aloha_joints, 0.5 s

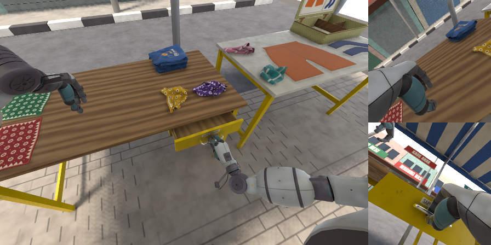R joints 42 59 -79 106 -87 -68 135, 574 -247 712, 87 14 -47, 47 6 88, 0, tips 20 50 152, 27 64 154, 6 62 152. L joints 72 61 -42 122 47 -84 52, 686 302 1006, 1 1 -100, -100 -8 -1, 36, tips 21 -29 153, 30 -86 155, 6 -86 155. Torso joints 459. Base. Head -12 52. Camera 201 -16 1410, 60 -13 -79, -21 -98 0
[1.257, 1.065, -0.741, 2.128, 0.817, -1.472, 0.912, 0.30, 0.021, -0.029, 0.153, 0.030, -0.086, 0.155, 0.006, -0.086, 0.155, 0.741, 1.021, -1.379, 1.844, -1.513, -1.181, 2.357, 0.00, 0.020, 0.050, 0.152, 0.027, 0.064, 0.154, 0.006, 0.062, 0.152, 0.459, 0.000, 0.000, 0.000, -0.209, 0.909]

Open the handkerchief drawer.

[1.256, 1.067, -0.741, 2.131, 0.816, -1.472, 0.913, 0.30, 0.022, -0.030, 0.153, 0.030, -0.086, 0.155, 0.006, -0.086, 0.154, 0.688, 1.059, -1.388, 1.891, -1.548, -1.228, 2.353, 0.00, 0.025, 0.073, 0.142, 0.028, 0.047, 0.147, 0.007, 0.060, 0.150, 0.459, 0.000, 0.000, 0.000, -0.209, 0.909]
